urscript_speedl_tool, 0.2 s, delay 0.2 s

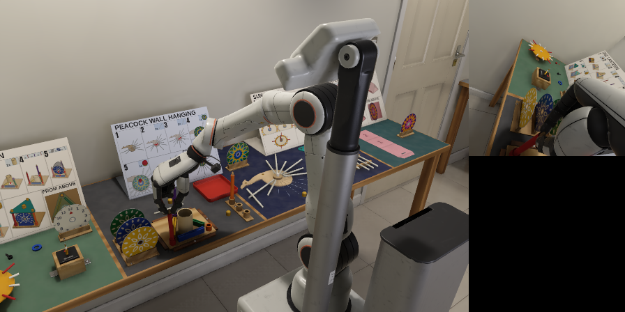R -188 773 1044, -7 100 0, -97 -7 -23, 0, tips 21 55 176, 23 81 178, 9 63 94, -14 59 83, -31 58 75. Base. Camera 923, 1 48 88, 100 -2 0

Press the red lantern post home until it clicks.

speedl(in_tool([0.000, 0.001, -0.008, 0.00, 0.00, 0.00]), a=5)
rq_move(255)
set_thumb([-0.001, -0.008, 0.001])
set_index([-0.001, 0.007, 0.002])
set_middle([0.000, 0.000, 0.000])
set_ring([0.000, 0.000, 0.000])
set_little([0.000, 0.000, 0.000])
set_base([0.000, 0.000, 0.00])
